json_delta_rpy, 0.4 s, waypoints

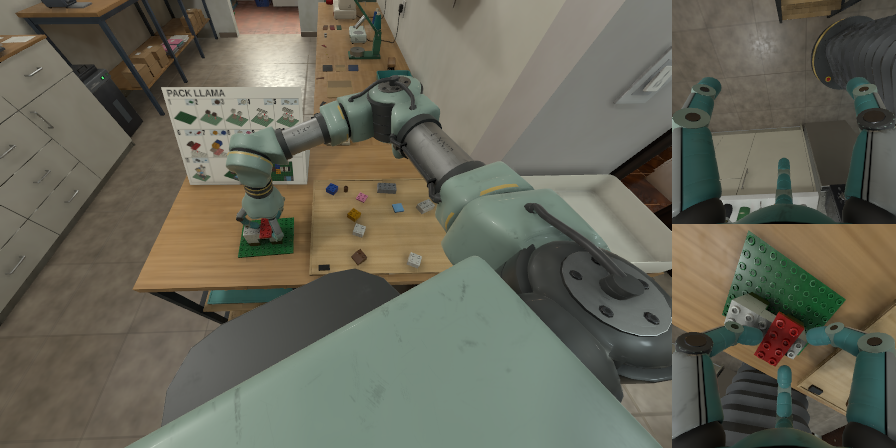R 472 -20 920, 4 9 -100, -36 -93 -10, 54, tips 0 -34 135, 30 18 136, -30 18 135. L 291 449 1166, 0 0 -100, 0 -100 0, 142, tips 0 82 147, 71 -41 147, -71 -41 147. Base. Head -27 56. Camera 88 -30 1437, 50 -25 -83, -45 -89 0

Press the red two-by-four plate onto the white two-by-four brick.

{"right": {"position": {"x": 5.0, "y": 8.7, "z": 11.9}, "rotation": {"roll": -4.9, "pitch": 2.1, "yaw": -0.1}, "grip": 0.37, "thumb": {"thumb_x": 0.0, "thumb_y": 0.3, "thumb_z": -0.4}, "index": {"index_x": 0.0, "index_y": -1.3, "index_z": -0.4}, "middle": {"middle_x": 0.0, "middle_y": -1.3, "middle_z": -0.4}}, "left": {"position": {"x": -0.3, "y": 1.0, "z": -0.3}}, "base": {"forward": 0.1, "left": 0.2, "turn_left": 0.0}}
